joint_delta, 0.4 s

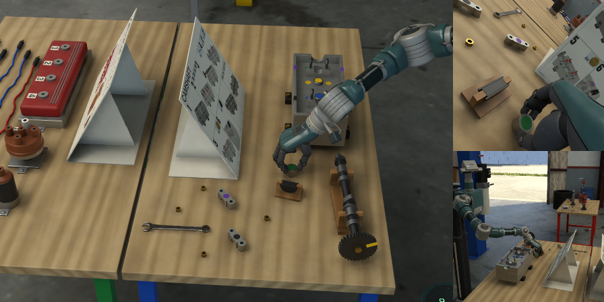R joints 59 28 -76 78 34 -56 51, 657 -56 28, 1 0 -100, 99 13 0, 23, tips 15 27 124, 24 65 125, 6 65 125, -9 40 61, -21 40 55. Torso joints 752. Base. Camera 743 1415 1308, 5 -77 -64, -100 -6 0

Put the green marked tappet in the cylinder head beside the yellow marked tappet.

R522511492522518483505485t502515496i499493498m500493498r500501497l500501498 B500500500
